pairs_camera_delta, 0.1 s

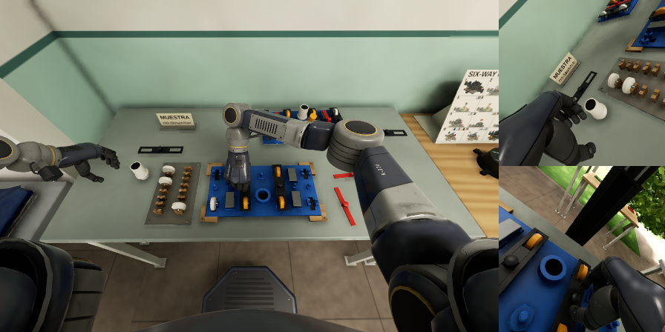R -18 65 633, 1 56 83, -3 83 -56, 12, tips 15 24 125, 16 59 126, 7 44 66, -10 42 59, -22 41 53. L -444 18 581, 0 57 82, -42 74 -52, 40, tips 15 -19 125, 21 -74 125, 4 -75 125, -13 -75 122, -28 -76 109. Base. Head 0 55. Camera 1444, 0 -57 -82

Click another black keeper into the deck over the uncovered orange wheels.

R: position x=+1 y=-7 z=-10 grip=+18 thumb thumb_x=+0 thumb_y=-11 thumb_z=+0 index index_x=-1 index_y=+20 index_z=+0 middle middle_x=+0 middle_y=-2 middle_z=+4 ring ring_x=+0 ring_y=+0 ring_z=+2 little little_x=+1 little_y=-1 little_z=+4 | L: position x=+23 y=+6 z=-5 rotation rx=-0.1 ry=+9.5 rz=+13.5 grip=+1 thumb thumb_x=+0 thumb_y=+0 thumb_z=-1 index index_x=+0 index_y=+0 index_z=+0 middle middle_x=+0 middle_y=+0 middle_z=+0 ring ring_x=+0 ring_y=+0 ring_z=+0 little little_x=+0 little_y=+1 little_z=+0 | base forward=+0 left=+0 turn_left=+0.0 | head pan=-0.1 tilt=+0.0
